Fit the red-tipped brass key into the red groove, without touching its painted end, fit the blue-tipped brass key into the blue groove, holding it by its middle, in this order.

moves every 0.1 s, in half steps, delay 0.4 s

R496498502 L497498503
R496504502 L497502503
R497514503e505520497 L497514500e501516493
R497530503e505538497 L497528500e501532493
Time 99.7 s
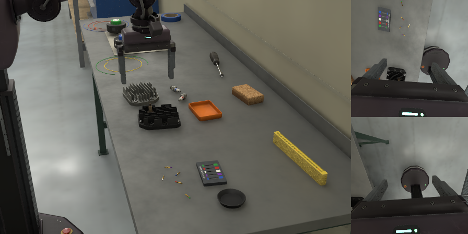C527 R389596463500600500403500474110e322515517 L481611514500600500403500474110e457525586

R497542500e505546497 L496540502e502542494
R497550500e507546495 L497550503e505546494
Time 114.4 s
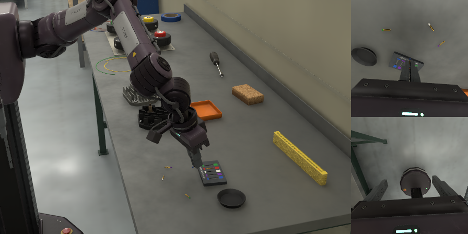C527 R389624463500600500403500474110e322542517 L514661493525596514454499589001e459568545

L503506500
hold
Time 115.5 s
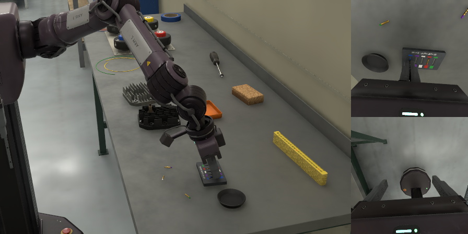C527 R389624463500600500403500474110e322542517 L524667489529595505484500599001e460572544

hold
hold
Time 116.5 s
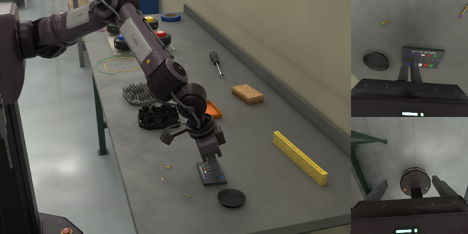C527 R389624463500600500403500474110e322542517 L524662489529596505484500599007e459570545

L499448502500500500540
L497472503500500500540
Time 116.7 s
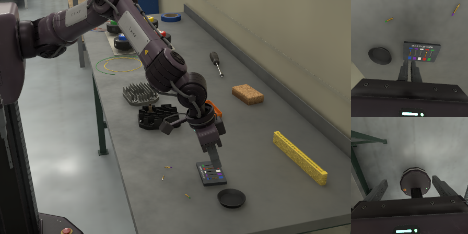C527 R389624463500600500403500474110e322542517 L524654489529596505485500599015e458567546

L496490502500500500540
L497498503500500500540
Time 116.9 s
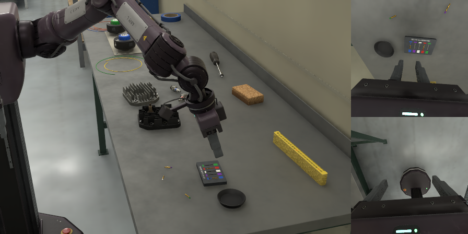C527 R389624463500600500403500474110e322542517 L524645489529596504485500599044e457564546

L497500503500500500535
L497498503
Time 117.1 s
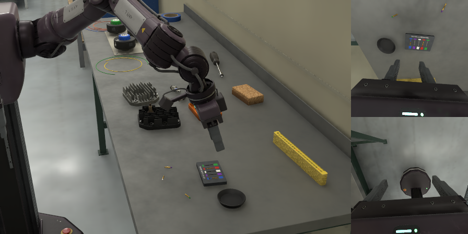C527 R389624463500600500403500474110e322542517 L524642489529596504485500599054e456563546

hold
hold
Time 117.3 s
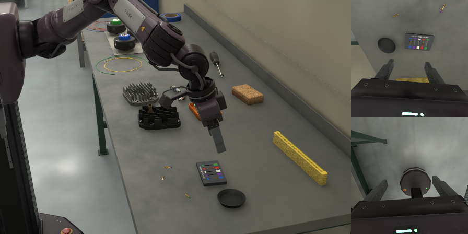C527 R389624463500600500403500474110e322542517 L524642489529596504485500599090e456563546

hold
hold
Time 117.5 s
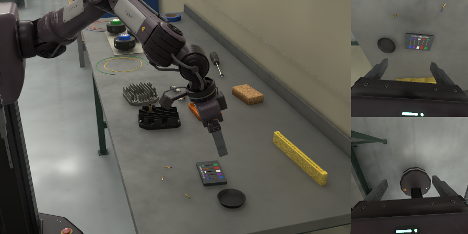C527 R389624463500600500403500474110e322542517 L524642489529596504485500599110e456563546

hold
hold
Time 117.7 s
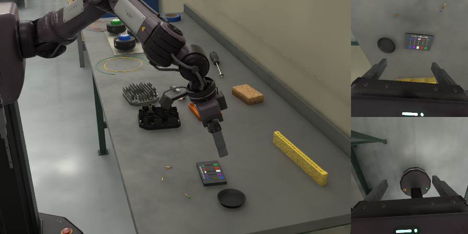C527 R389624463500600500403500474110e322542517 L524642489529596504485500599110e456563546

hold
hold
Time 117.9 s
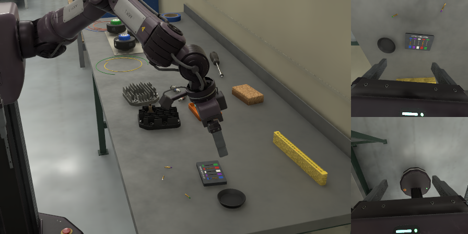C527 R389624463500600500403500474110e322542517 L524642489529596504485500599110e456563546

hold
hold
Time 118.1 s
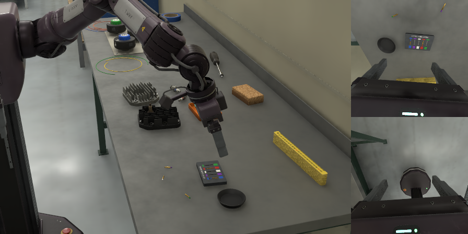C527 R389624463500600500403500474110e322542517 L524642489529596504485500599110e456563546

hold
hold
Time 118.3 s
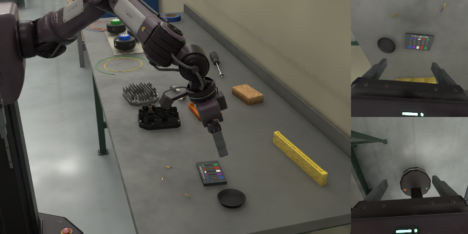C527 R389624463500600500403500474110e322542517 L524642489529596504485500599110e456563546

done
